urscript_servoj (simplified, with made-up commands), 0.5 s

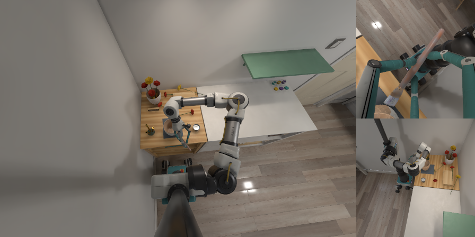R joints 105 26 -106 111 -54 99 143, 260 -77 1021, -52 -29 -81, -47 88 -1, 35, tips 0 -4 198, 26 16 199, -34 16 200. Torso joints 349. Base. Camera 71 -10 1852, 42 -3 -91, -8 -100 0
servoj([1.8324, 0.4582, -1.8557, 1.9327, -0.9512, 1.7277, 2.4978])
rq_move(204)
set_thumb([0.000, -0.004, 0.198])
set_index([0.026, 0.016, 0.199])
set_middle([-0.034, 0.016, 0.200])
set_torso([0.349])
set_base([0.000, 0.000, 0.0000])

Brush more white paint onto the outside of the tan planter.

servoj([1.8283, 0.4139, -1.8524, 1.9105, -0.9598, 1.7195, 2.5003])
rq_move(201)
set_thumb([0.000, 0.014, 0.189])
set_index([0.024, 0.000, 0.197])
set_middle([-0.036, 0.006, 0.199])
set_base([0.000, 0.000, 0.0004])
